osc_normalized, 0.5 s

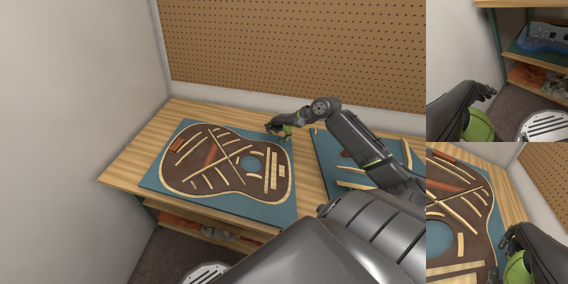R 391 -502 960, -1 6 -100, 98 18 0, 18, tips 17 24 106, 17 70 108, 6 43 75, -10 40 66, -21 39 60. L 146 220 773, -8 -38 -92, -98 -13 14, 96, tips 15 12 123, 21 -106 124, 4 -106 125, -13 -107 122, -28 -104 102. Base. Head -29 46. Camera 90 -40 1433, 61 -33 -72, -48 -88 0

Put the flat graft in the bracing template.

[-0.526, -0.503, 0.005, -0.048, -0.005, -0.451, 0.63, 0.000, 0.000, 0.000, 0.000, 0.000, 0.000, 0.000, 0.000, 0.000, 0.000, 0.000, 0.000, 0.000, 0.000, 0.000, 0.000, 0.000, 0.000, 0.000, 0.000, 0.000, -1.00, 0.000, 0.000, 0.000, 0.000, 0.000, 0.000, 0.000, 0.000, 0.000, 0.000, 0.000, 0.000, 0.000, 0.000, 0.000, 0.000, 0.000, 0.000, 0.000, 0.000]
